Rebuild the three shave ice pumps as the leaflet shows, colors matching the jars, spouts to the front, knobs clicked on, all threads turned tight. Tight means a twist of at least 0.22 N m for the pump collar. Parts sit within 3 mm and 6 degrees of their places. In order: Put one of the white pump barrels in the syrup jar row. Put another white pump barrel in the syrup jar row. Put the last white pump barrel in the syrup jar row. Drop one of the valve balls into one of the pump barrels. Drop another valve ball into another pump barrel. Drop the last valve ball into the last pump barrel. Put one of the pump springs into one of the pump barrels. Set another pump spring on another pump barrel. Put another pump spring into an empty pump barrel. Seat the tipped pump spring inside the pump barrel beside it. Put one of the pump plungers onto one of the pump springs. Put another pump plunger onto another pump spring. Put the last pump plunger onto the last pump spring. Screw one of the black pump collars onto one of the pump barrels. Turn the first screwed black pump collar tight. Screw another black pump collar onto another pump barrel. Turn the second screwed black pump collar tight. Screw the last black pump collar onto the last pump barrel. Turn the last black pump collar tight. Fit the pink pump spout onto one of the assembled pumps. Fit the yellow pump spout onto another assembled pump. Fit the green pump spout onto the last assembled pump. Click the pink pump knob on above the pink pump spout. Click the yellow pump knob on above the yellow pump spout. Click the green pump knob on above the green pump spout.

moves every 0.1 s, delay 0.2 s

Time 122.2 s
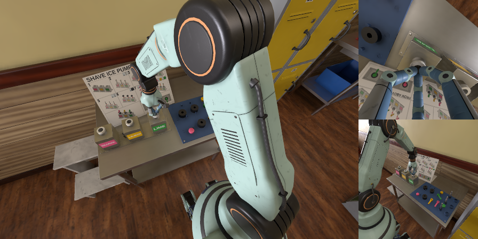C557 R466638356500600500407500463004t500490647i509505647m491505646e512523303 E479557

R500500500
hold
R499500499t500494500i505503500m495503500
R492498495500503500500t500482500i515509500m485509500
R483497489500506500500t500472500i525514500m475515500
R474496482500509500500t500465499i532518500m468519500
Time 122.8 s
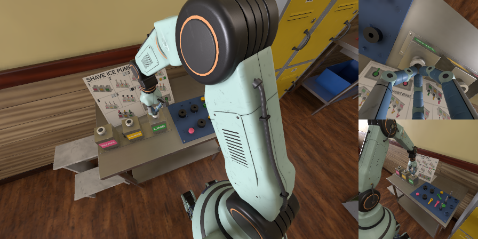C557 R466637356500600500407500463006t500489647i509506647m491505646e513523302 E479557

R466495476500512500500t500463499i535520500m465520500
R461495474500514500500t500462500i535520500m465520500
R459496473500514500500t500467500i530518499m470517499
R459499472500514500500
